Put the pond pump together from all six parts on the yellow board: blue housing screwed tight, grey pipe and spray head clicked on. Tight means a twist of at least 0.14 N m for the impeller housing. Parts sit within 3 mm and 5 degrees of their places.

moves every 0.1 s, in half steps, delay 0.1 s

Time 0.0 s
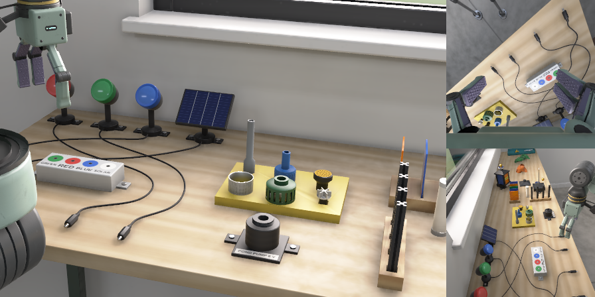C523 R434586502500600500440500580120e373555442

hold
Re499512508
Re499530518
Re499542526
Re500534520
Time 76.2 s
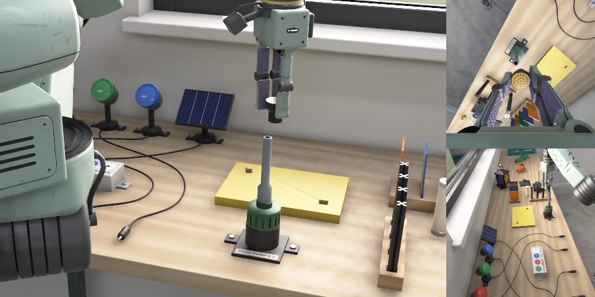C523 R525580484500600501466499594033e440548483

R490514483498500501500
R495520494
R499518498
hold
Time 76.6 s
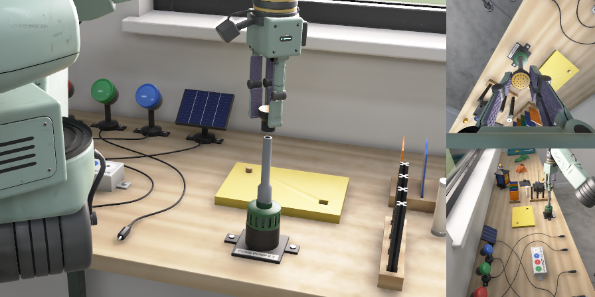C523 R523583481500600500466500594033e437548483

hold
hold
R501504502
R501510502
R500512500
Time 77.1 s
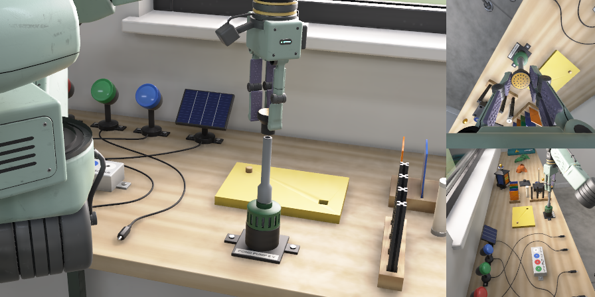C523 R523584481500600500466500594033e437549483

R500510500
R498508501
R500510500
R500510500
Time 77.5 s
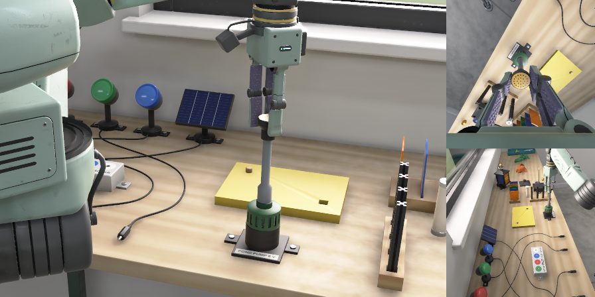C523 R523587481500600500466500594033e437550484

R500508500
R500508500
hold
hold
R500516500
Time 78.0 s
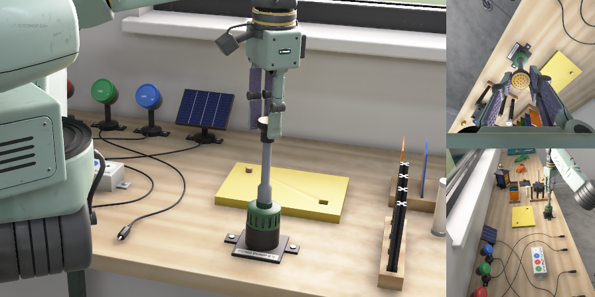C523 R523587481500600500466500594033e436551484

R500524500e496504501
R501526502
R500528500
R500536500
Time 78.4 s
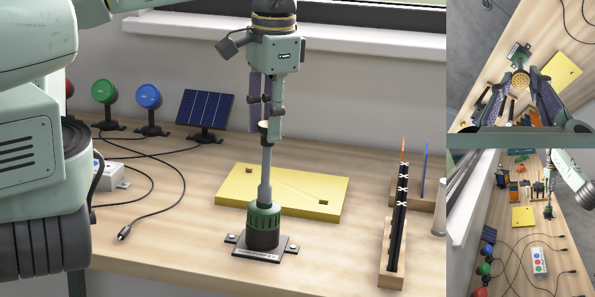C523 R523589481500600500466500594033e436551484

R501540502
hold
R501536502
hold
hold
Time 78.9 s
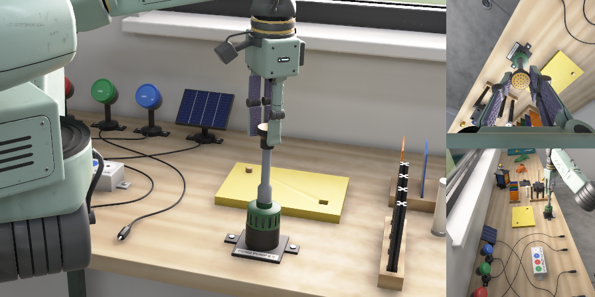C523 R523590481501600501466500594033e436552484

R501526502
R501518502
R500510500
R500504500
R500500500
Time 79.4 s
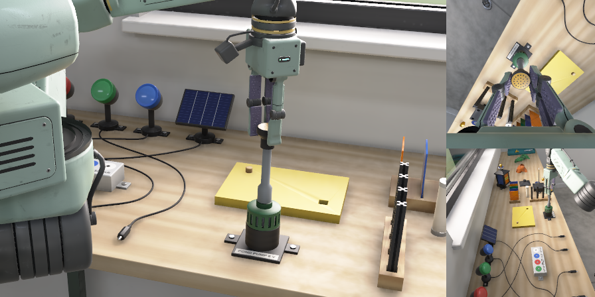C523 R523590481500600500466500594033e436552484

R500498500
hold
hold
R500498500500500500512
hold
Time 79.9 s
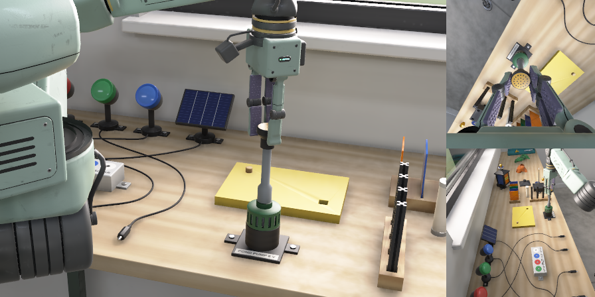C523 R523590481500600500466500594033e436552484

hold
hold
R500500500
hold
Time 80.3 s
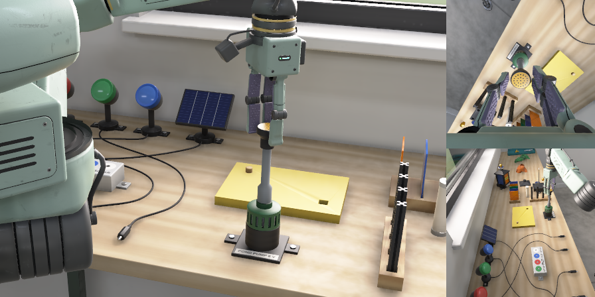C523 R523590481500600500466500594045e436552484

R500492500500500500530
R500480500e502486493
R498464497e503478490
R495450494e503476488
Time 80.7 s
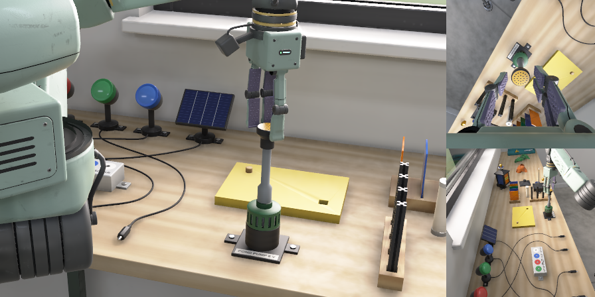C523 R523587481500600500466500594054e436551484

R488448487e498476487
R476454475e486480485
R467466467e480492490
R464478462e476506495
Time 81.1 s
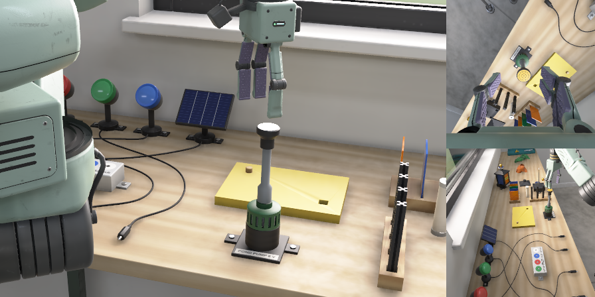C523 R519576477500600500466500594075e435546481

R469488466e482510499
R476494475e488512504
R486498485e496512505
hold
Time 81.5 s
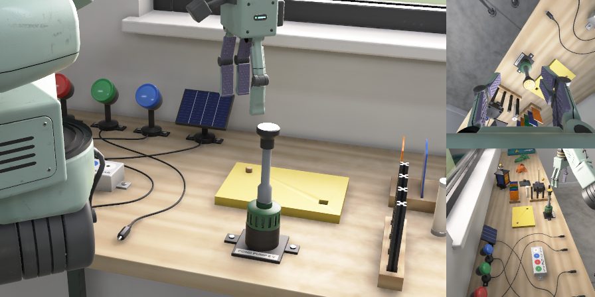C523 R513573471500600500466500594075e431547480

hold
hold
hold
hold
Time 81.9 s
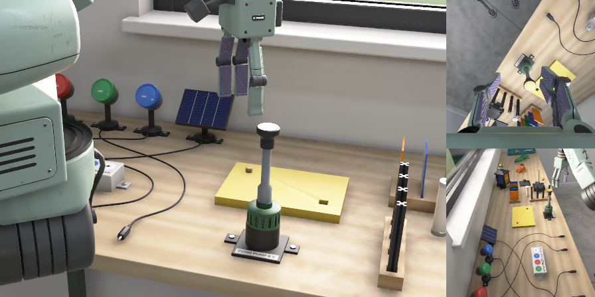C523 R513573470500600500466500594075e431548481

hold
hold
hold
hold
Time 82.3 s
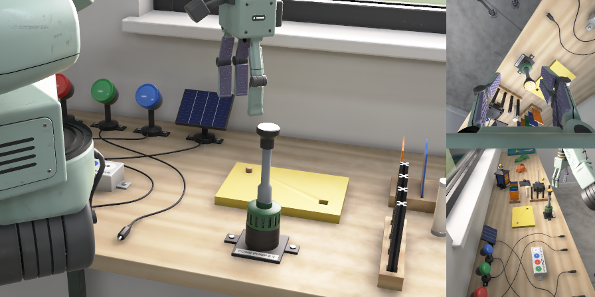C523 R513574470500600500466500594075e431548481

hold
hold
hold
hold
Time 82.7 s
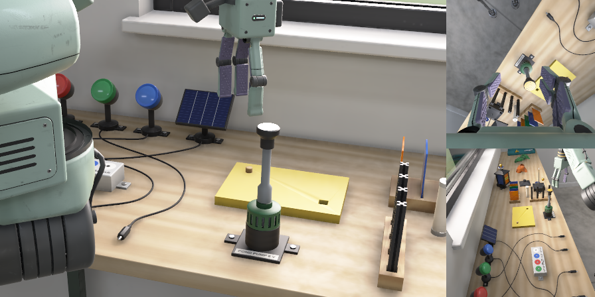C523 R513574470500600500466500594075e431548481

done
